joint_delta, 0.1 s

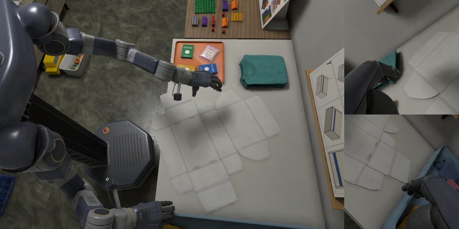R joints 95 23 -45 122 44 -103 -24, 336 -404 127, 0 0 -100, 100 0 0, 96, tips 15 -12 123, 21 106 124, 4 106 125, -13 107 122, -28 104 102. L joints 15 48 -61 83 5 -67 46, 624 29 109, 28 -2 -96, -96 9 -28, 96, tips 15 12 123, 21 -106 124, 4 -106 125, -13 -107 122, -28 -104 102. Torso joints 528. Base. Camera 466 -392 901, -1 40 -92, 98 -16 -8

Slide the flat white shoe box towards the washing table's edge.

R499502501501501499502500 L529504469496514511511500 B500500500
